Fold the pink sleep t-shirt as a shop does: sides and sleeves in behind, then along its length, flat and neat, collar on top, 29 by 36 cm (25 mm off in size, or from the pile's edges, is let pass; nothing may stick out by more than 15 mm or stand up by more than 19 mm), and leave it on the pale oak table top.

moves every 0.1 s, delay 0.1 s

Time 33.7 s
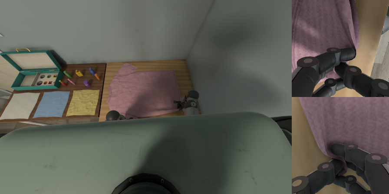C566 R578703319500600500495500600000t500495644i523497644m500512648r477493641e555634231 L455694282500600500505500400000t500502641i523509642m500488649r477507641e429624196 E496566

R499491506496500500500 L499470521499500500500
R500492507495500500500 L498472524
R500493507495500500500 L498475526499500500500
R500495504 L499486516
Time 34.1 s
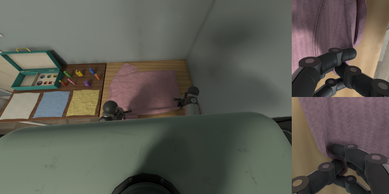C566 R577699321500600493495507600000t500495643i523496643m500512649r477493641e560635236 L454680293500600499505499400000t500502641i523511641m500488649r477508641e435629206 E496566

L500495504
hold
R499499498
hold
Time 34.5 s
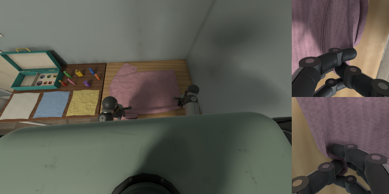C566 R577699322500600493495507600000t500495643i523496643m500512649r477493641e560635237 L454679295500600498505498400000t500502641i523511641m500488649r477508641e436630207 E496566

hold
L500501500
L500501500
hold
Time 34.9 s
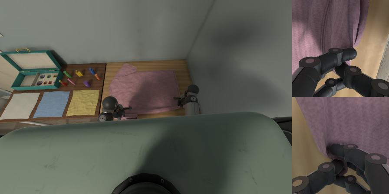C566 R577699322500600493495507600000t500495643i523496643m500513649r477493641e560635237 L454679295500600498505498400000t500502641i523511641m500488649r477508641e436630207 E496566

hold
hold
hold
R500497504498500500500 L499491513499500500500
R499494508496500499500 L498482528
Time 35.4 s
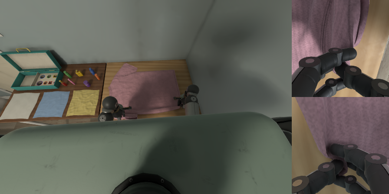C566 R577699322500600492495508600000t500495643i523496643m500513649r477493641e560635237 L454679295500600498505498400000t500502641i523511641m500488649r477508641e436630208 E496566

R499494511495500499500 L498481537499500500500
R499495511494500500500 L498484539
R499495510494500500500 L498488539499500500500
R499496510495500500500 L497491539499500500500
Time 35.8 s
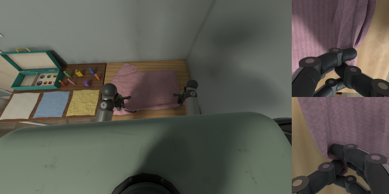C566 R577697327501599483495517598000t500496643i523495643m500513649r477493641e564635246 L453671314500600496505496400000t500502641i523511641m500488649r477508641e441635228 E496566

R499497510495500500500 L497495539499500500500
R499498510495500500500 L497499540499500500500
R499499510495500500500 L497502541
R499500510496500500500t500518489r500499500 L497505539499500500500
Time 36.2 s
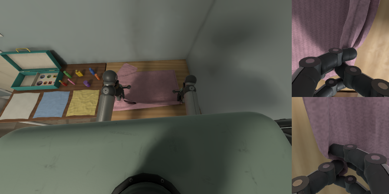C566 R577696331501597477495523597000t500496643i523495643m500513649r477493641e565634253 L452670330500600494505494400000t500502641i523511641m500488649r477508641e443635243 E496566

R499501510495500500500 L497509538
R500502510495500499500 L498512537500500500500
R500502509495500499500 L498515534500500500500
R499503508495500500500 L498518532500500500500
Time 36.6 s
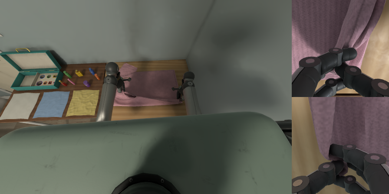C566 R577697335502595469495531595000t500496643i523494643m500513649r477492641e567633261 L451675346500600492505492400000t500501641i523511641m500488649r477508641e444632259 E496566

R499504507496500500500 L498520528500500500500
R499504506496500500500 L498521524500500500500
R499504505496500500500 L498522520500500499500
R499504504496500500500 L499522517500500499500
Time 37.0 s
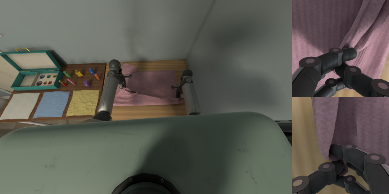C566 R576699338502593462495538593000t500496643i523494642m500513649r477492641e567631269 L451684358500600491505491401000t500501641i523511641m500488649r477508641e445627272 E496566

R500504503497500500500t500518489 L499521513500500500500
R500504502498499499500 L499521510
R500504501 L499520507500500500500
R499503501499500500500 L500518505
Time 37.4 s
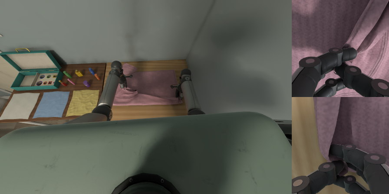C566 R576701340503591458495542591000t500496643i523494642m500513649r477492641e567629275 L450695364501599489505489401000t500501641i523511641m500488649r477508641e445623279 E496566

R499503500 L500515503
R500503499 L499513501
R500502499 L499512500
R500501499 L499509499
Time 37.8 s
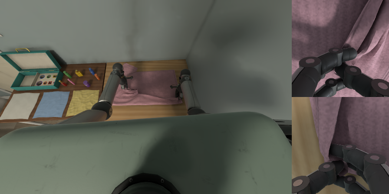C566 R576703340502591458495543590000t500496643i523494642m500513649r477492641e567628276 L450702366501599489505489401000t500501641i523511641m500488649r477508641e445621284 E496566

L500504499
L500501499
hold
L499499499
hold
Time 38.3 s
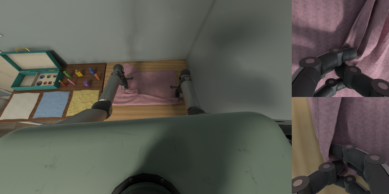C566 R576703340502591458495542590000t500496643i523494642m500513649r477492641e567628277 L450704366501599489505489401000t500501641i523511641m500488649r477508641e445620285 E496566

hold
hold
L499498498
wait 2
R499498499
hold
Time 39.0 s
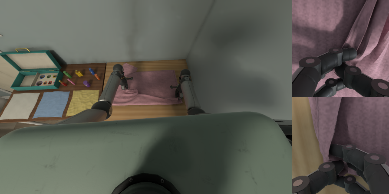C566 R576703340502591458495542590000t500496643i523494642m500513649r477492641e567628277 L450703366501599489505489401000t500501641i523511641m500488649r477508641e445620284 E496566

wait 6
L499499499
hold
R500499499501500500500t500514491i500499499m500482492r500503501 Lt500490494i500497501m500519492r500497501
R500499500503500500500t500499498i500513503m500495496r500516504 L500499499501500500500t500504500i500484504m500505496r500484504
R500499500504500500500t500481502i500526504m500510498r500530506 L500498499t500522504i500472506m500489498r500475505
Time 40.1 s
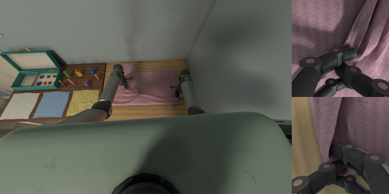C566 R576703340502591459495541591000t500496643i523495643m500513649r477493641e567628276 L450703366501599490505490401000t500502641i523510641m500488649r477507642e445620284 E496566

R499498500505500500500t500476503i500530504m500513498r500526505 L499498499501500500500t500528504i500469505m500484498r500472504
R499498501506500500500t500473502i500526501m500517498r500519502 L499498499502500500500t500528504m500484498
R499499502507500501500t500484501i500515501m500510500r500514501 Lt500516501i500483500m500490499r500484500
R499499502507500501500t500493500i500507500r500509500 L500499499502500500500t500507500i500490500r500491500
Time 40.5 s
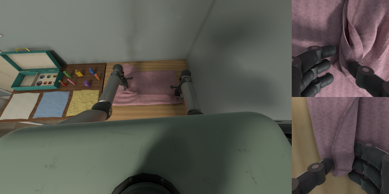C566 R576703341502594466495534594034t500474645i523524646m500526646r477521647e566630271 L450703366501600492505492400034t500526645i523480647m500474647r477479646e445621283 E496566

R499499503508500500500i500502500 L500498500
R500499502508500500500 L500498499502500500500
R500498502508500500500 L500498499502500500500
R500498502508500501500 L499498499502500500500
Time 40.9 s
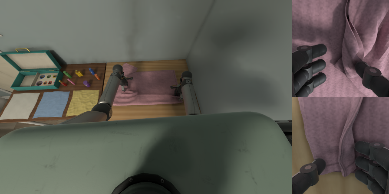C566 R576703343501597477495523597041t500470645i523528646m500529647r477528647e565632266 L450703366501600495505494400040t500530645i523472647m500472646r477473646e445622281 E496566

R499498502508500501500 L499498499502500500500
R499499502508500500500 L500499499502500500500
R500499502507500500500 L500498499502500500500
R500499501507500500500
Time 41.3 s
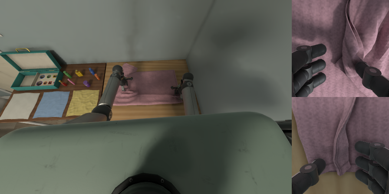C566 R576702345501599489495511599041t500470645i523528646m500529647r477528647e563633261 L450702367501600497505497400040t500530645i523472647m500472646r477473646e445623279 E496566

R500498502506500500500 L500498499501500500500
R500499501505500500500 L500498500502500500500
R499499501505500500500
R499499500504500500500
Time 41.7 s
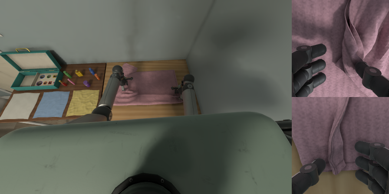C566 R576702346500600498495502600041t500470645i523528646m500529647r477528647e561634257 L450702367500600500505499400040t500530645i523472647m500472646r477473646e445624278 E496566

hold
hold
R500499500
hold
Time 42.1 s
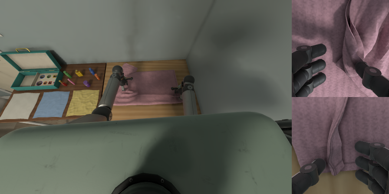C566 R576702346500600500495500600041t500470645i523528646m500529647r477528647e561634257 L450702367500600500505500400040t500530645i523472647m500472646r477473646e445624278 E496566

hold
R499500500 L500500501504500501500
R499501502 L501501502507500501500
R499501503 L501501502508500500500
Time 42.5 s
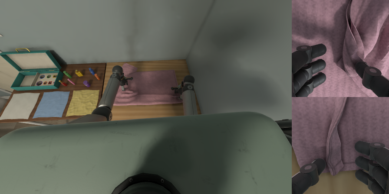C566 R576702347500600500495500600041t500470645i523528646m500529647r477528647e561634257 L450702367500600502505502400040t500530645i523472647m500472646r477473646e444624277 E496566

R499501503 L502501503508500500500
R499501503 L502501503508500501500
R499501503 L501502503507500501500
R499501504 L501501506504500500500
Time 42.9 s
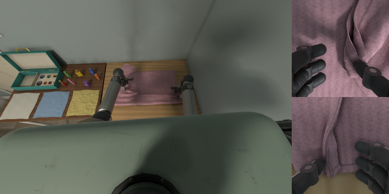C566 R576703348500600500495500600041t500470645i523528646m500529647r477528647e561634259 L451703369499599514505514401040t500530645i523472647m500472646r477473646e444627273 E496566

R499500506 L501500508
R499500507 L501499509
R499500506 L501499509
R499500506 L502499508
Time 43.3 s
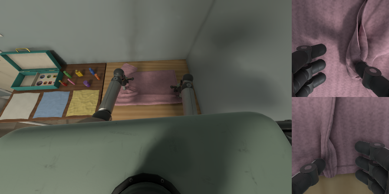C566 R575704352500600500495500600041t500470645i523528646m500529647r477528647e561633262 L452703373499599517505517402040t500530645i523472647m500472646r477473646e444625276 E496566

R499499506 L502498508
R499500506 L501499508
R499500507 L501499509
R499500507 L502500508
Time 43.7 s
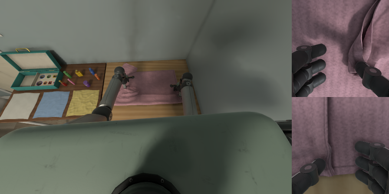C566 R575704355500600500495500600041t500470645i523528646m500529647r477528647e561632266 L452703378499599517505517402040t500530645i523472647m500472646r477473646e445623281 E496566

R499500506 L502499509
R499499506 L501499508
R499499506 L501498508
R499500506 L501499508
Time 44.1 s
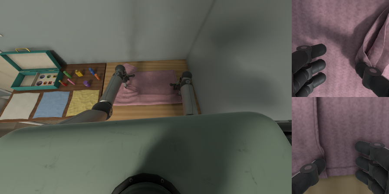C566 R575704357500600500495500600041t500470645i523528646m500529647r477528647e561631268 L453704381499599517505517402040t500530645i523472647m500472646r477473646e446620284 E496566

R499500506 L501499509
R499500507 L501499509
R499500506 L501499508
R500499503
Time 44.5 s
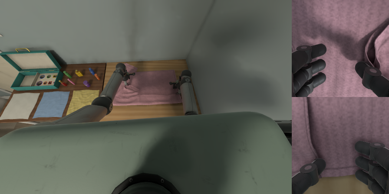C566 R575705361500600500495500600041t500470645i523528646m500529647r477528647e562630272 L454704386499599517505517402040t500530645i523472647m500472646r477473646e446615291 E496566

hold
hold
hold
R499499499 L499499499
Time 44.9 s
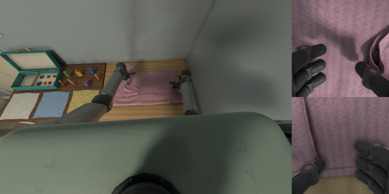C566 R575705362500600500495500600041t500470645i523528646m500529647r477528647e562630272 L454704387499599517505517402040t500530645i523472647m500472646r477473646e447615291 E496566

hold
R499499500
R499499500
hold
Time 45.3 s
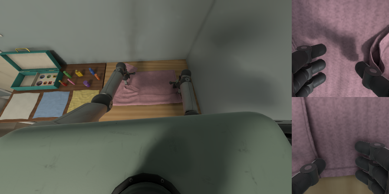C566 R575705362500600500495500600041t500470645i523528646m500529647r477528647e562630272 L454704387499599517505517402040t500530645i523472647m500472646r477473646e446615292 E496566

hold
R499495499 L500494498
R499491500 L499490497
R500490500 L499488497
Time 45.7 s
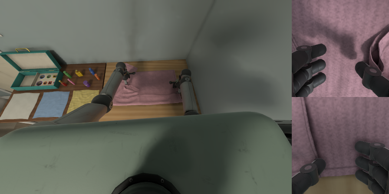C566 R574704362500600500495500600041t500470645i523528646m500529647r477528647e562630272 L454702387499599517505517402040t500530645i523472647m500472646r477473646e446615291 E496566

R500490501 L499488497
R499490501 L499489496
R499490501 L498490496500501500500
R499492501 L497493492499503500500
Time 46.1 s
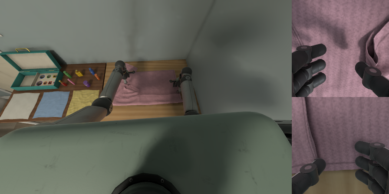C566 R574700363500600500495500600041t500470645i523528646m500529647r477528647e562630273 L454698386499599517505517402040t500530645i523472647m500472646r477473646e446618288 E496566

R499494502 L495497485497505501500
R499495503 L494499479495508501500
R498495503 L493500475494510501500
R497494503 L493500472493511501500
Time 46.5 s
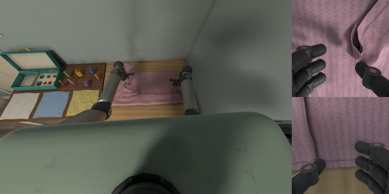C566 R574697364500600500495500600041t500470645i523528646m500529647r477528647e562629274 L451697377499599511493511401040t500530645i523472647m500472646r477473646e444622282 E496566

R497494504 L492500471492511501500
R498494505 L492500471492511501500
R498494505 L492500471492511501500
R498494503 L493500473493511501500
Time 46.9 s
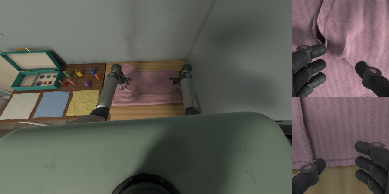C566 R573695367500600500495500600041t500470645i523528646m500529647r477528647e562629276 L448697366499600501479500402040t500530645i523472647m500472646r477473646e442625277 E496566

R498494503 L493500474493510501500
R498495503 L494500478494508501500
R498496503 L495500482496507501500
L497500490498504500500
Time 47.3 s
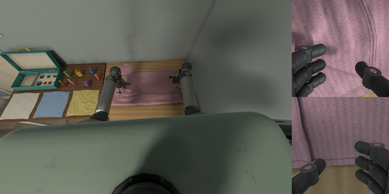C566 R572693368500600500495500600041t500470645i523528646m500529647r477528647e562628278 L445697356496600491464491407040t500530645i523472647m500472646r477473646e441628271 E496566

hold
hold
hold
hold
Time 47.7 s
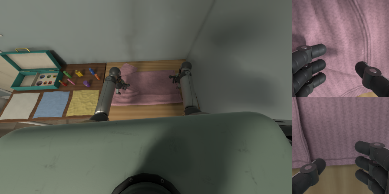C566 R572693369500600500495500600041t500470645i523528646m500529647r477528647e562628278 L445698355496599490463490408040t500530645i523472647m500472646r477473646e441628270 E496566

hold
R500499498 L500499499
L501499499
hold
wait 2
